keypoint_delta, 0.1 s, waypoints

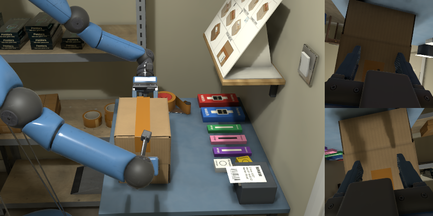R -58 703 816, -2 56 83, -100 0 -2, 70. L -64 703 1143, 2 56 -83, 100 0 2, 70. Base. Camera 834, 0 53 85, 100 -1 0

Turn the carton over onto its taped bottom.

R501503519501499500501500500 L497504472502499501502498499 B500500500
